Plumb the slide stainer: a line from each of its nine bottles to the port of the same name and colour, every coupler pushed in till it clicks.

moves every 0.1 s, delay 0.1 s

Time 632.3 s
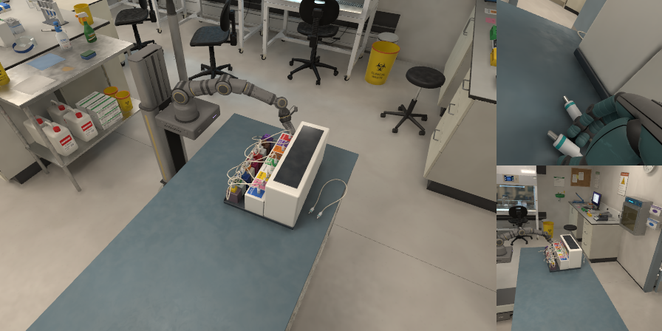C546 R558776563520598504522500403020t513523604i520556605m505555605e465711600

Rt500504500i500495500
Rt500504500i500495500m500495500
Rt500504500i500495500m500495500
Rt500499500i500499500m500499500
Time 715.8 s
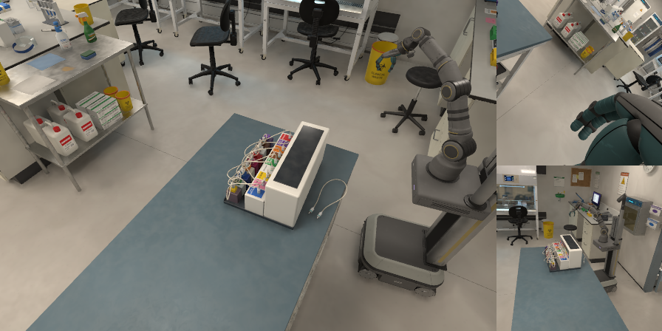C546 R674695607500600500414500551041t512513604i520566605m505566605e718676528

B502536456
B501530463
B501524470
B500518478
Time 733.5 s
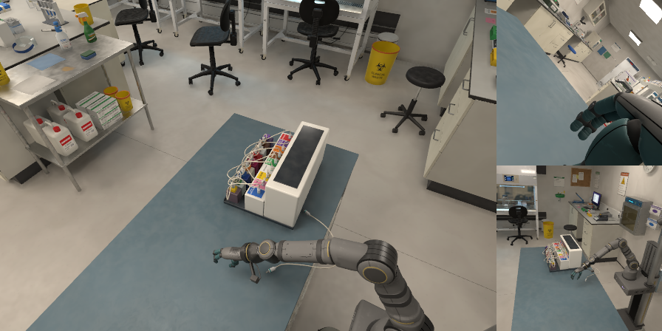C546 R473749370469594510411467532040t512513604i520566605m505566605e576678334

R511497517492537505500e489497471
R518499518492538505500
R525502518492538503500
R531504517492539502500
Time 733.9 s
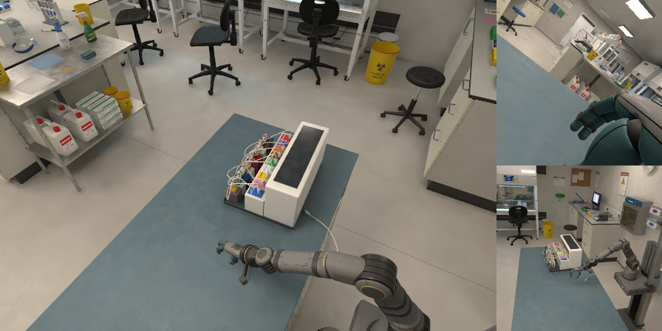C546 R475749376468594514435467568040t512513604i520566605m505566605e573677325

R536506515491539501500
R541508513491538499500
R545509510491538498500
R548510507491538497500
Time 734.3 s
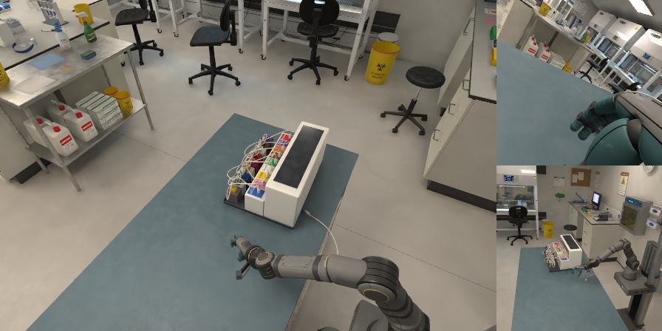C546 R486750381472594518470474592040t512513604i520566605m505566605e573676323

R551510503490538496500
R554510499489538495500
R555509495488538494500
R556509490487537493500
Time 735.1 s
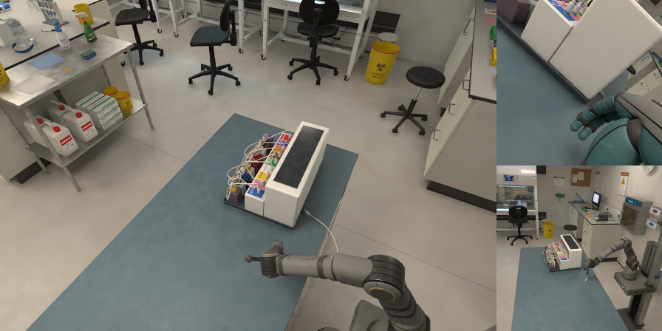C546 R520757378495600507547496588040t512513604i520566605m505566605e576675324

R516515493495511497500
R507511497
hold
hold
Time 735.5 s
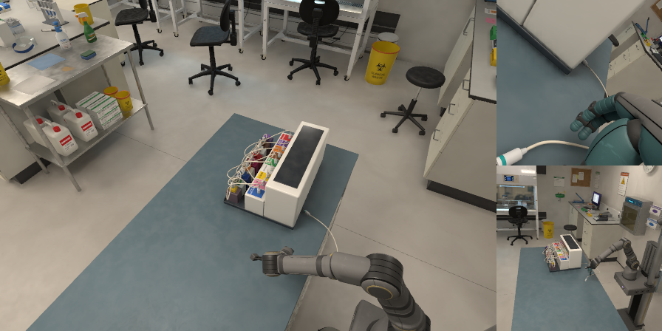C546 R527762375500600500561500579040t512513604i520566605m505566605e575675325

hold
hold
hold
hold
R501500501
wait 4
R495498508501497501500
R489496518503492503500
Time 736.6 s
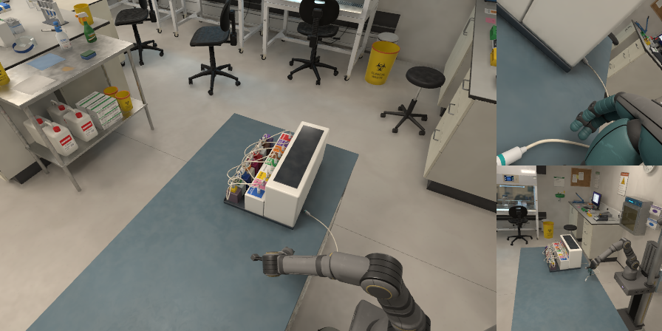C546 R527762375500600500561500579040t512513604i520566605m505566605e575675325

R479493534506484505500
R471489546510476507500
R465485553512470507500
R461482554514466507500
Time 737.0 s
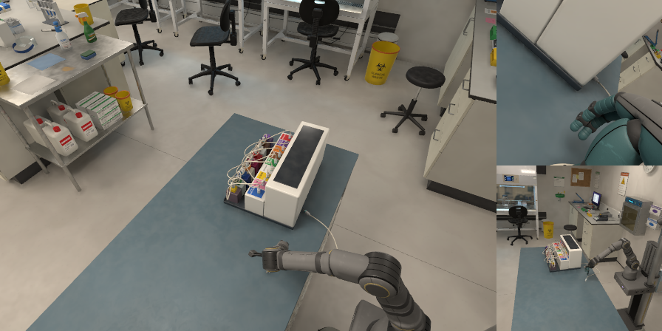C546 R522760383495600505550498587040t512513604i520566605m505566605e575676326

R461480551515463505500
R461478546515462504500
R463478539515462501500e498503506
R464479532515462499500
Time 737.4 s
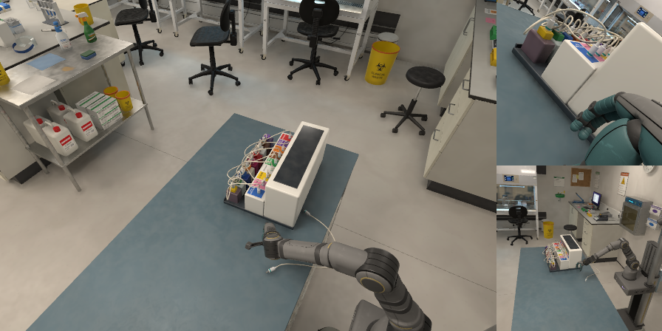C546 R509754400485598516515486598040t512513604i520566605m505566605e575677330

R465480525515463498500
R467481520515463496500
R470483515515463495500
R472486510515463494500
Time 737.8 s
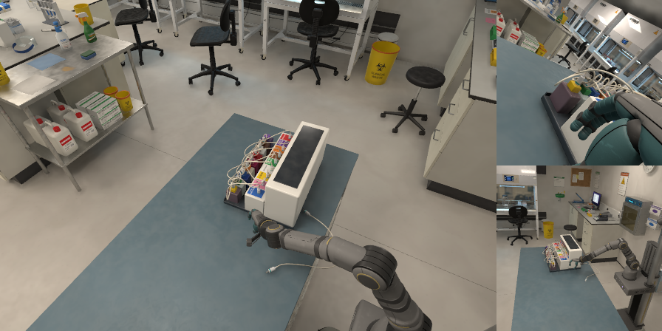C546 R499749408479595523479472594040t512513604i520566605m505566605e574678332

R475488505515463493500
R477491501514463491500e505505515
R481494497513466491500e515506527
R483497495512468491500e527509542
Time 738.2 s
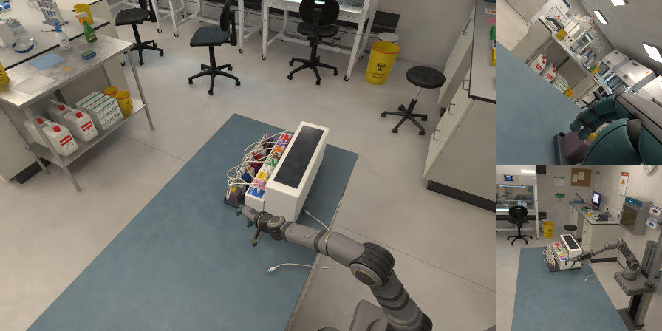C546 R489744412475592530438461568040t512513604i520566605m505566605e574680335

R486498494511470491500e536515552
R488499492511470491500e541525559
R491498491510471492500
R494500489508474493500e536539552
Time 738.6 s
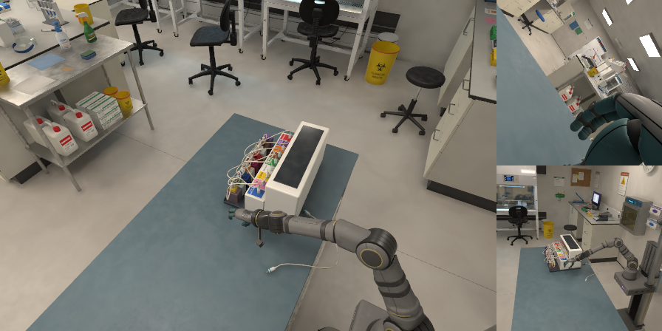C546 R484744410475591533415463538040t512513604i520566605m505566605e583684349

R496501488507478494500e534555553
R498499493505485496500e529565548
R500496499e521556535
R502493504501498501500e511534518
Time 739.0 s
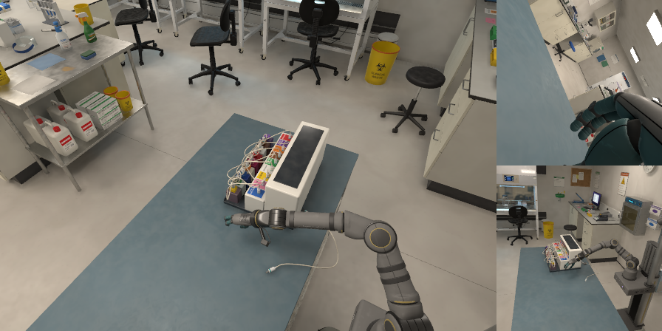C546 R482745406473590534406467513040t512513604i520566605m505566605e594699366

R501496502e504515507
Re501504502
hold
hold
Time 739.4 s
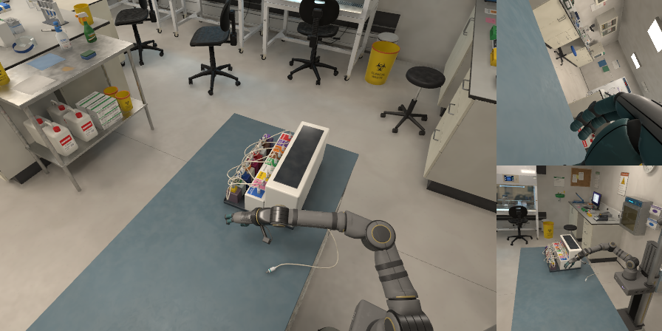C546 R483744407472590535406467509040t512513604i520566605m505566605e597708371

hold
hold
hold
R500500499
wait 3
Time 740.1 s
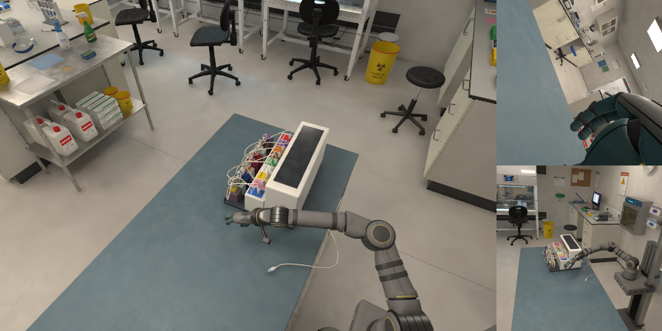C546 R483744407472590535406467509040t512513604i520566605m505566605e597708371

hold
R499500500501500500500
R495500502503499502500
R489501503507497504500e493498498
R482502505511494506500e489499497
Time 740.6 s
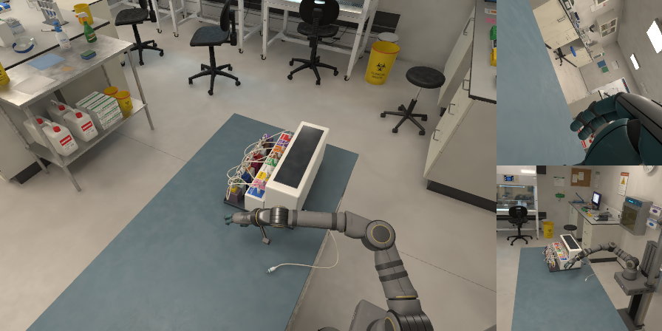C546 R482744407471589536406466508040t512513604i520566605m505566605e596707371

R475502504516490508500e485498496
R471502502520486510500e481499495
R467502495524480511500e478499494
R467504486526474510500
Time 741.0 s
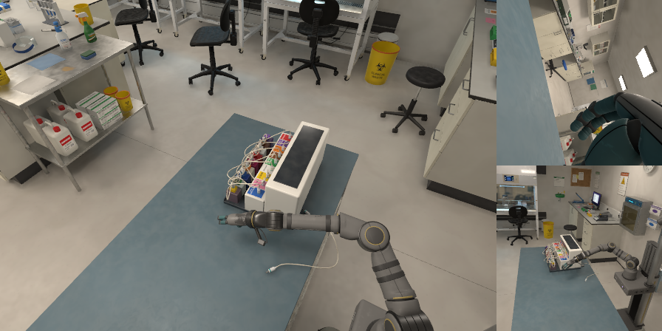C546 R475744408461581545409459495040t512513604i520566605m505566605e592707370

R468507475528467509500
R473512463529461506500
R482518452528454502500
R495526443527449496500
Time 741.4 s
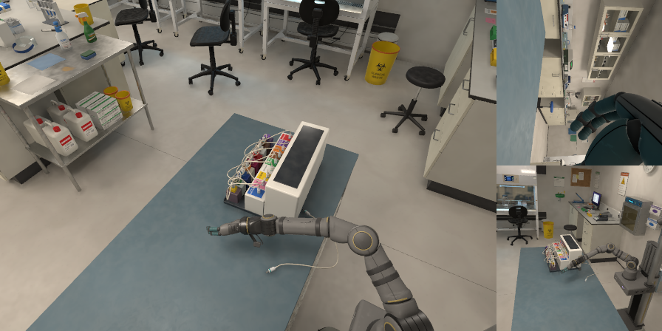C546 R463746401435558549425459448040t512513604i520566605m505566605e584706367

R511534439524445489500e472496483
R529540441522444482500e473495483
R546542449519444475500e473494480
R562539461517447469500e476494480
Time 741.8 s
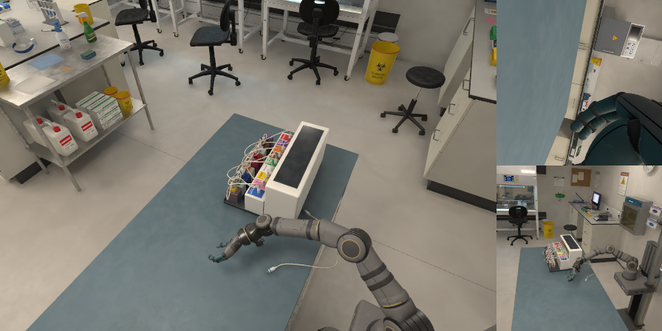C546 R466757381420557520466486407040t512513604i520566605m505566605e576706362

R573532474514452464500e477495480
R579521487512458461500e480495481
R579508498511465460500e482495482
R574496505510472460500e485496483
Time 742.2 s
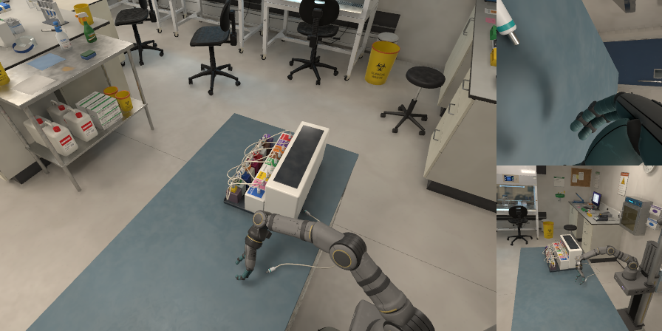C546 R489768371443582494517505402040t512513604i520566605m505566605e569703356

R565487509509479463500e487497485
R554482510508484468500e489498488
R542482509506489474500e492499490
R529484506504493482500
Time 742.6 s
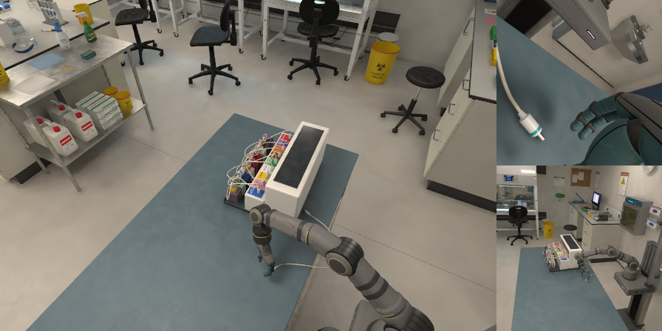C546 R511765374480598495542503409040t512513604i520566605m505566605e565701351

R517490503502496489500
hold
R503498501
R501500500500500499500
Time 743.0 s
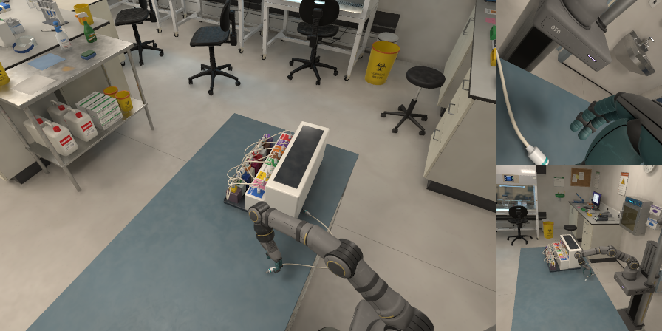C546 R517762375493600497547500412040t512513604i520566605m505566605e564701349

hold
R500500500
Rt500503500i500498500m500497500
R500503500t500505500i500495500m500495500
R501508501t500505500i500495500m500495500
R502517501t500505500i500495500m500495500
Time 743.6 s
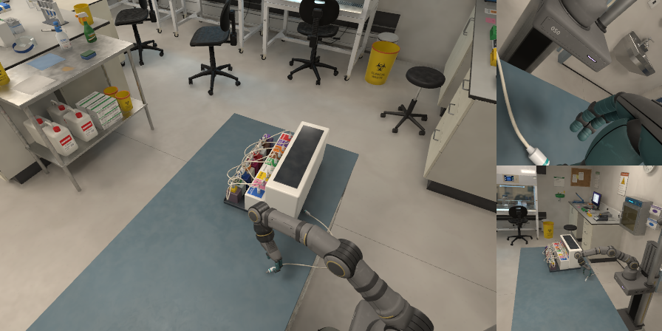C546 R517762375494600497547500412038t512514604i520565605m505564605e563701349

R502523501t500504500i500495500m500495500
R502526501t500504500i500496500
R501525501t500501500i500499500
R501522501t501507499i500496499m500496499
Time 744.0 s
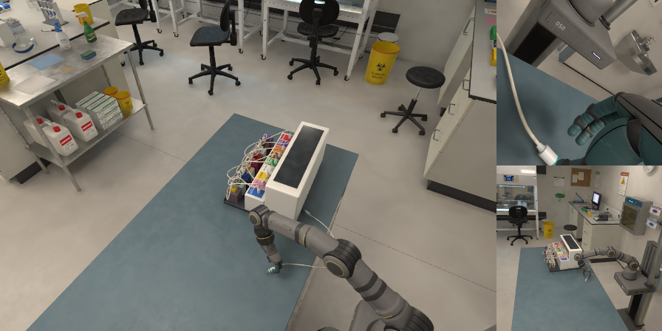C546 R518768376494600497547500412025t513520604i520557605m505557606e563703350

R501519500t500501500i500499500m500499500
R500516500t500506499i500496500m500497499
R500512500t500499500i500501500m500501500
Ri500501500
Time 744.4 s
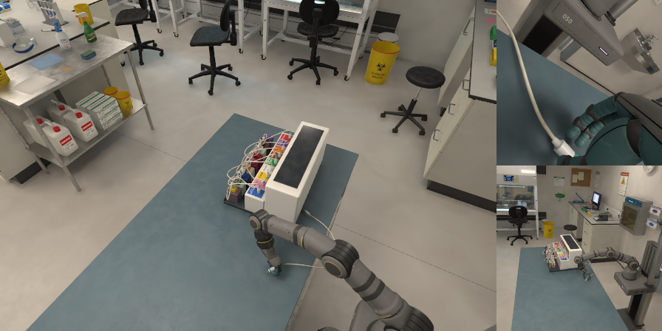C546 R518774376494600497547500412019t513523604i520555605m505555605e562705351

hold
hold
R500502501t500501500i500499500m500498500
Rt500504500i500496500m500495500
hold
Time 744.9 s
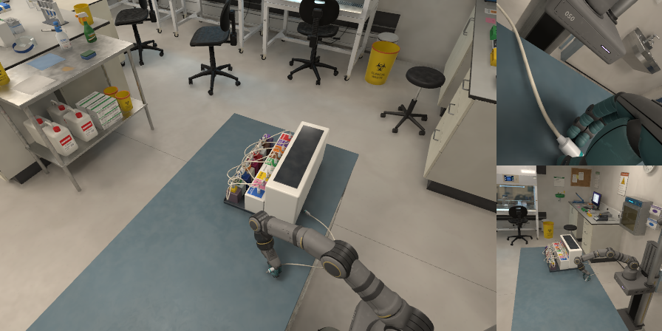C546 R518777376494600497547500412019t513523604i520555605m505555605e562706351

Rt500504500m500495500
Rt500503500i500495500m500495500
Rt500498500m501500500
Ri500495500m500501500
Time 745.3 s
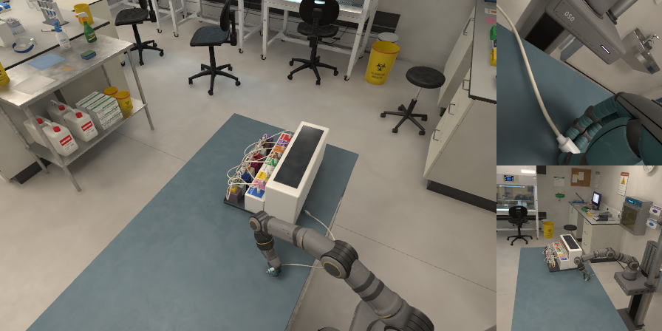C546 R518777376494600496547500412012t513526604i520552605m505550606e562706351

R500503502i500494500
Ri500494500
Ri500493499
Rt500505499i499497498m500497499
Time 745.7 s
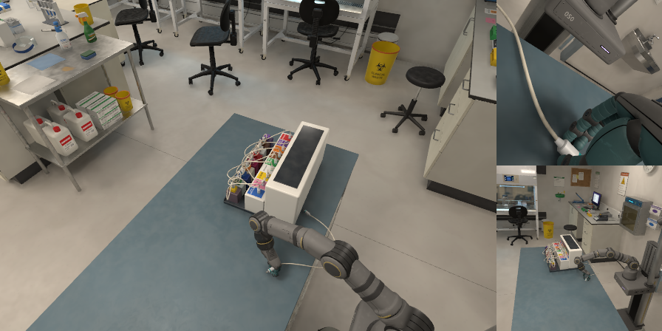C546 R518776376494600496547500411013t513524604i520548606m505551606e562706351

Rt501512497i498495497m500494497
Rt502518495i498493497m499492497
R500499501i498492497
R500495501
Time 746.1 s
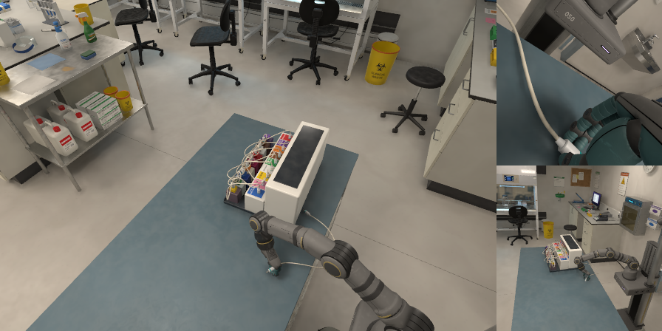C546 R518777376494600497547500411009t513526604i520547605m505549605e562707351

R500485501i498491497
R500473500m500494497
R498464501501502501500
R494461502503503503500
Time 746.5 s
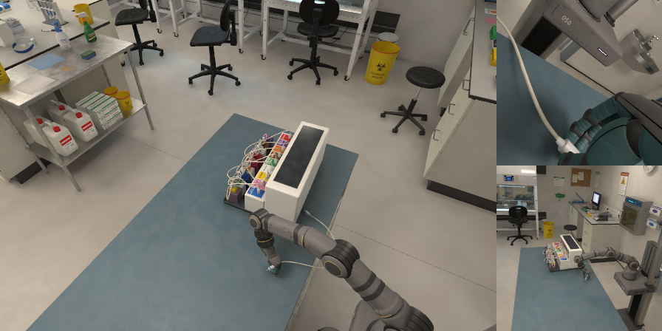C546 R518772376494600497547500412009t513526604i520547606m505548605e563705351

R484464504506508507500
R472470507509513512500
R460474510512519517500
R451476513514523521500
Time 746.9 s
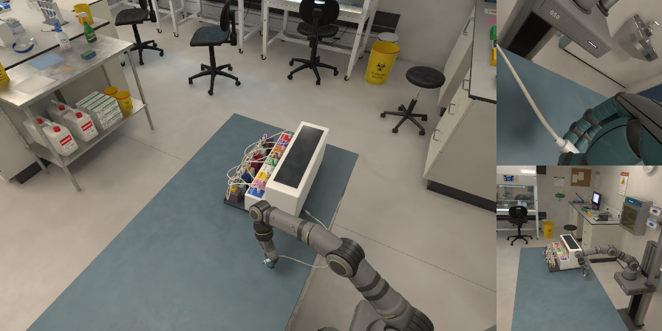C546 R512761378486599504538510408009t513526604i520547606m505548605e564700349

R446472515514526524500
R444468515513527525500
R445462515511528526500
R447456515509529527500
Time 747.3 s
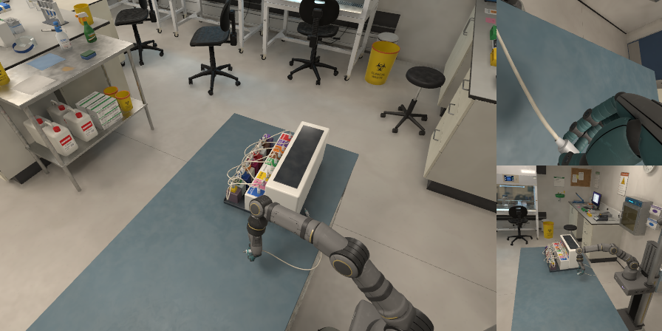C546 R495752383466591526506529405009t513526604i520547606m505548605e566695347

R450450515507529528500
R453446515504529529500
R457441515502528529500e506484487
R461437515500528530500
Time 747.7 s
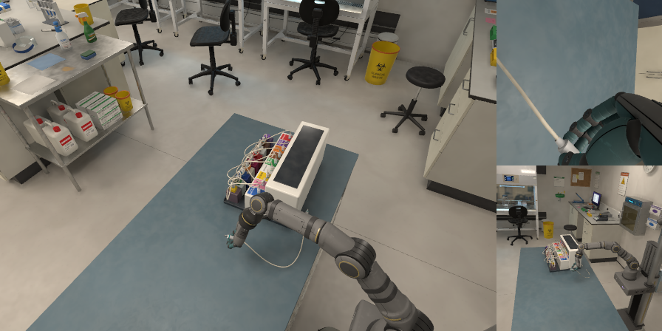C546 R478736388453576545467532411009t513526604i520547606m505548605e568690344

R466434515498528530500
R471431514496527530500
R476429513494526531500
R481428512492525531500
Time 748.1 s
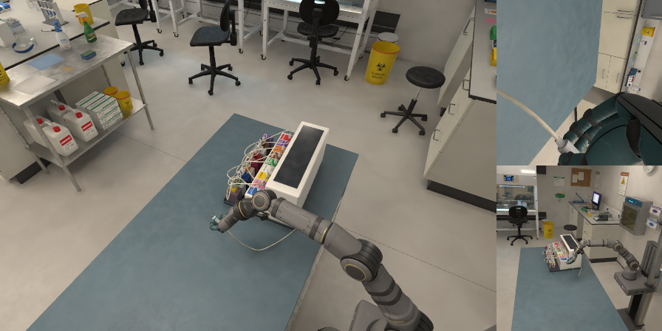C546 R467715393446561559434514426009t513526604i520547606m505548605e570686340

R486427511490524531500
R492427511489523531500
R497427511488522532500
R501427509487521532500t502516495i499494498m500492497
